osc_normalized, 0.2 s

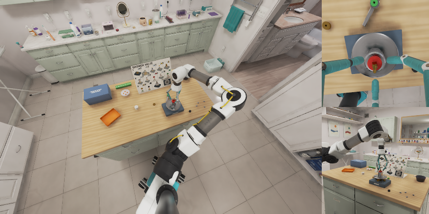R 250 -618 1048, 0 0 -100, -97 -26 0, 52, tips 0 -33 200, 28 16 199, -28 16 199. Base. Head -59 58. Camera 56 -70 1837, 27 -45 -85, -85 -52 0

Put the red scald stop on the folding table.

[0.011, 0.004, -0.084, 0.000, 0.000, 0.000, 0.50, 0.000, 0.031, 0.000, -0.029, -0.014, 0.007, 0.023, -0.014, 0.007, 0.000, 0.000, 0.000, 0.000, 0.000]
